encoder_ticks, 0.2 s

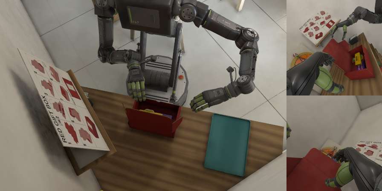R joints 32 2 -49 117 -28 -53 41, 509 99 1122, 80 35 -50, 45 20 87, 70, tips 15 4 125, 21 89 126, 4 89 125, -12 90 121, -28 91 108. L joints 30 73 -15 88 129 -70 -69, 472 368 1079, 30 -37 -88, -33 82 -46, 80, tips 15 1 125, 21 -94 125, 4 -94 125, -12 -95 122, -28 -95 107. Torso joints 450. Base. Camera 985 342 2315, -37 -18 -91, -25 96 -9
2407,2068,1487,3379,1731,1447,2515,70,15,4,125,21,89,126,4,89,125,-12,90,121,-28,91,108,2391,2879,1882,3047,3519,1251,1261,80,15,1,125,21,-94,125,4,-94,125,-12,-95,122,-28,-95,107,450,0,0,2048

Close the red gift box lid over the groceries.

2455,2056,1496,3307,1732,1477,2542,70,15,4,125,21,89,126,4,89,125,-12,90,121,-28,91,109,2392,2879,1881,3046,3517,1250,1261,80,15,1,125,21,-94,125,4,-94,125,-12,-95,122,-28,-95,107,450,0,0,2048
